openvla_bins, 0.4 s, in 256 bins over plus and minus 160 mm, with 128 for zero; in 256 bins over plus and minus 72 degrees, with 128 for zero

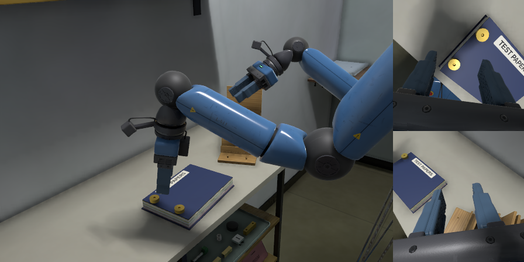R 124 -114 1015, -80 60 8, -26 -46 85, 40. L -73 113 766, -12 88 46, 4 -46 89, 60. Base. Camera 1336, -5 -91 -41

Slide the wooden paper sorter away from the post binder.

168 85 176 120 155 147 109 128 128 128 128 128 128 163 128 128 128
